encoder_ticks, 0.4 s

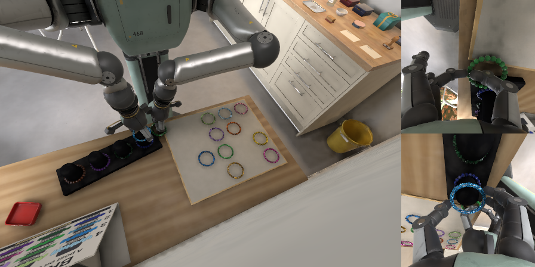R joints 118 39 -122 131 -61 11 -21, 389 -149 94, -6 9 -99, -94 -35 2, 64, tips 0 -42 145, 23 36 147, 0 40 146, -23 85 143. L joints 90 8 -104 117 -63 -5 19, 322 -86 18, -10 -23 -97, 99 4 -11, 2, tips 0 12 128, 23 -78 145, 0 -8 131, -23 -77 145. Torso joints 738. Base. Camera 780 -141 713, -42 28 -86, 40 91 9
3387,2487,665,3539,1356,2171,1804,64,0,-42,145,23,36,147,0,40,146,-23,85,143,3069,2137,863,3376,1334,1987,2269,2,0,12,128,23,-78,145,0,-8,131,-23,-77,145,738,0,0,2048

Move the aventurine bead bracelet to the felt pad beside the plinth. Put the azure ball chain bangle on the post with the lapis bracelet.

3348,2461,632,3525,1380,2115,1800,50,0,-27,143,23,27,146,0,28,145,-23,90,140,3066,2138,860,3377,1338,1979,2267,6,0,15,129,23,-78,145,0,-9,131,-23,-77,145,737,0,0,2048
